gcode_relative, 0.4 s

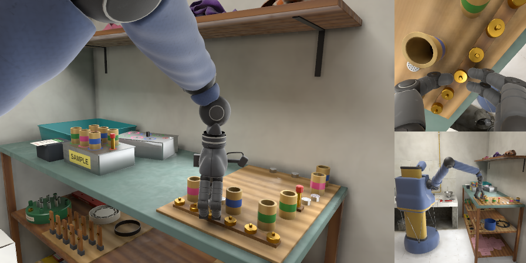R 45 -900 28, 0 0 -100, -79 62 0, 26, tips 0 -25 159, 15 24 160, -15 24 160. Base. Camera -522 -526 372, 85 -49 -19, -50 -87 2

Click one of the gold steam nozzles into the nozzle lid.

G91 G1 X0.1 Y-0.2 Z-0.8 A0.0 B0.0 C0.0 S3.9
M100 (thumb) 0.0 2.4 -1.8
M100 (index) 0.0 -3.6 -0.8
M100 (middle) 0.0 -3.5 -0.7
